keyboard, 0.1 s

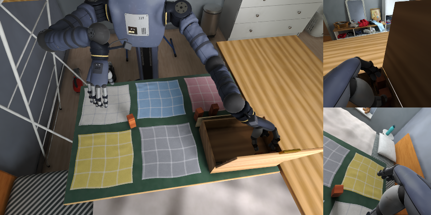R -212 569 472, 0 100 0, -10 0 -100, 96, tips 15 -12 123, 21 106 124, 4 106 125, -13 107 122, -28 104 102. L 397 663 286, 18 82 -55, -98 13 -12, 42, tips 15 -18 125, 23 -75 125, 7 -75 125, -10 -40 66, -22 -39 59. Base. Camera 799, 0 82 58, 100 0 0

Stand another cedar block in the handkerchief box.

L> a2 r2 w5 e2
